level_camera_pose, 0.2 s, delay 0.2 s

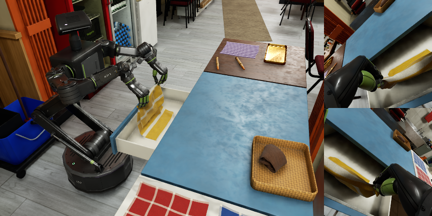R -124 796 1173, -4 100 2, 92 4 -39, 0, tips 15 40 124, 22 51 126, 5 50 125, -12 47 122, -28 49 109. L -33 787 1369, -4 100 2, -92 -4 38, 0, tips 14 -28 125, 20 -42 122, 4 -43 122, -13 -47 121, -27 -49 110. Base. Camera 1661, -1 58 82, 100 3 0
R469699543496600502592504461000t500500500i500500500m500500500r500500500l500500500 L492697592496600502408496538000t500500500i500500500m500500500r500500500l500500500 B500500500

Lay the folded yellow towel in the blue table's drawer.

R458716548480598509590522462000t506543473i496473486m500488493l500501500 L481713597481598508410479537000t508450474i497517490m502508497
